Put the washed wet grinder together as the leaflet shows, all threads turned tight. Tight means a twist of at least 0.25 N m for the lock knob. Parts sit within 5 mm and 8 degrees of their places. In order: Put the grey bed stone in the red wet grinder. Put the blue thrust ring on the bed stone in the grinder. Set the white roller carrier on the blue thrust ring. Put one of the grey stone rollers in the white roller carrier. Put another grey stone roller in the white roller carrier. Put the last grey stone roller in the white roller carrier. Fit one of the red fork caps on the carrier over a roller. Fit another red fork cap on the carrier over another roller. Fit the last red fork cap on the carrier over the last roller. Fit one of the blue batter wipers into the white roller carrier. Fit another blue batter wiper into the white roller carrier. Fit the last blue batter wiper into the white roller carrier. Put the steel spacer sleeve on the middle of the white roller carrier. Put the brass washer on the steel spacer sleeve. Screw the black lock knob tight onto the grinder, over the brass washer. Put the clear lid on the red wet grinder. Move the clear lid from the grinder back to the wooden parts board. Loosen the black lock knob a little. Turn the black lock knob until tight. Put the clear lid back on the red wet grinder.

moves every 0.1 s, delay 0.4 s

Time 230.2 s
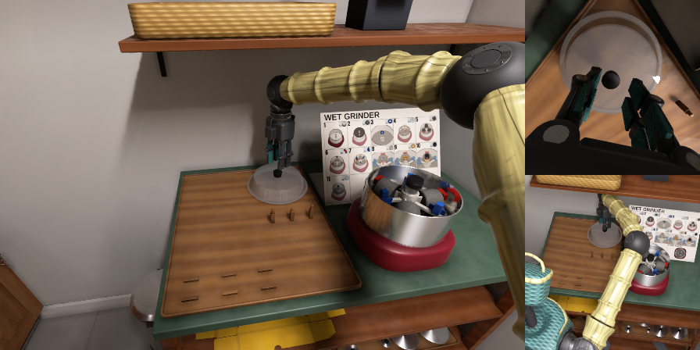C534 R512610434499600500562500422042e577525337 E508534

R541480453499514500500e542471461
R543480454499515500500e541473458
R544480455499515500500e539476456
R546482456499514500500e538479455
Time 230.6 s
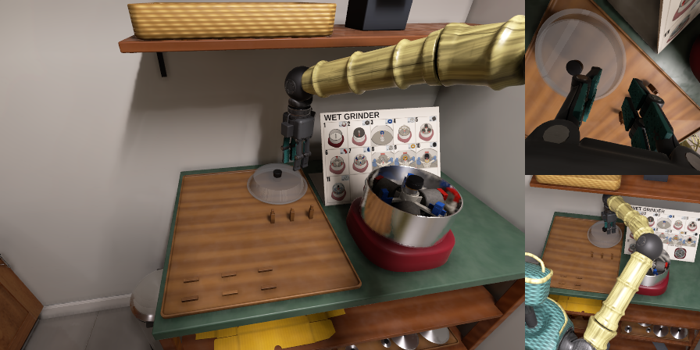C534 R525601417500600501552501414042e592512326 E508534

R547483458499514500500e537483454
R548485460499513499500e537488454
R548488463499512499500e535493456
R544494470498509500500e530497463
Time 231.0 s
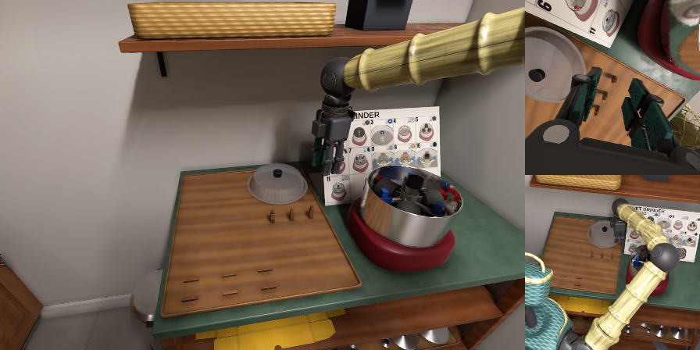C534 R544593397499600501532502405042e610499307 E508534

R537501477498506500500e524502472
R524508487499504499500e516504485
R512513494
R504509499
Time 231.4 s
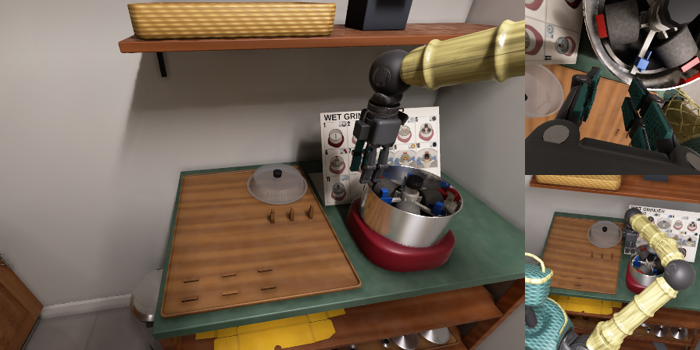C534 R563587382500600502515502401042e627493286 E508534

hold
hold
hold
R500509499500500500487
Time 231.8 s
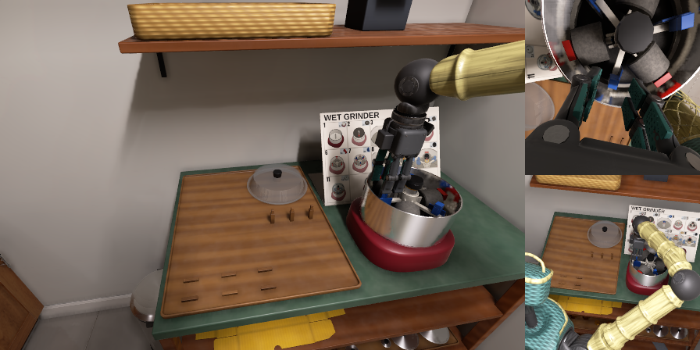C534 R574591375500600501509501400042e635495278 E508534

R499517499
R499517500
R500511500e500505505
R500505500e501504503
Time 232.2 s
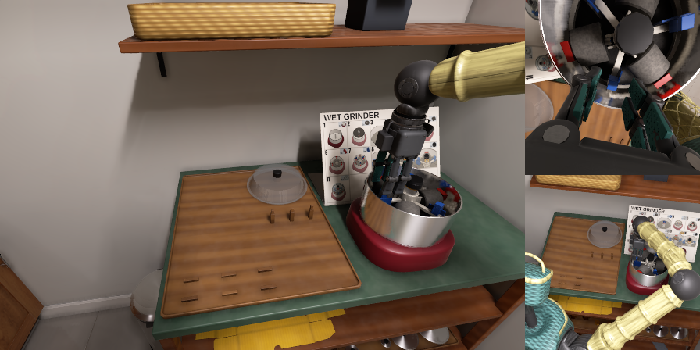C534 R574591375500600500509500400042e635495278 E508534

Re500502502
hold
hold
R499500499500500500471
